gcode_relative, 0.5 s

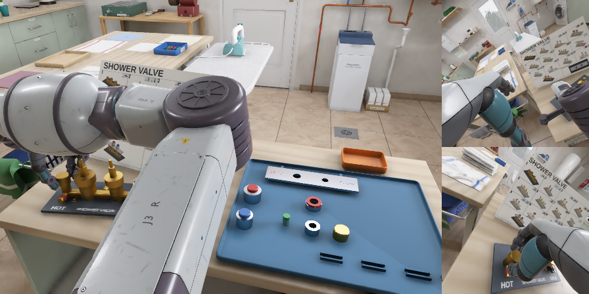R 726 189 67, 0 0 -100, 95 -32 0, 31, tips 22 32 153, 34 84 155, 9 83 154. L 674 348 315, 0 0 -100, -100 0 0, 119, tips 21 14 152, 30 -130 154, 6 -130 154. Camera 165 -341 547, 84 19 -51, 22 -98 -1

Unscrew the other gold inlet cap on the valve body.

T1 G91 G1 X-0.1 Y0.0 Z0.2 A0.1 B0.0 C3.9 S24.8
T1 M100 (thumb) -0.9 -1.0 0.1
T1 M100 (index) -0.2 -7.0 0.8
T1 M100 (middle) 0.0 -6.3 0.1
T2 G91 G1 X0.1 Y-0.1 Z0.0
